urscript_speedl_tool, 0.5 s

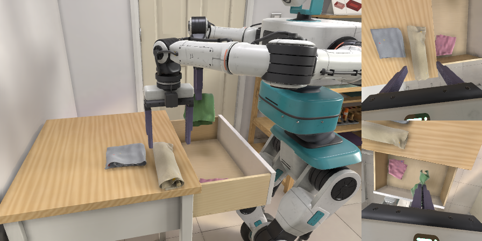R 68 337 971, 2 100 -9, -27 9 96, 3. L -31 374 679, 0 100 0, 97 0 22, 99. Base. Camera 1270, 0 41 91, 100 0 0

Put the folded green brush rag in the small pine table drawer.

speedl(in_tool([-0.003, -0.005, 0.068, 0.06, 0.01, 0.07]), a=5) # right
rq_move(245) # right
speedl(in_tool([0.000, 0.000, 0.000, 0.00, 0.00, 0.00]), a=5) # left
rq_move(58) # left
set_base([0.000, 0.000, 0.000])
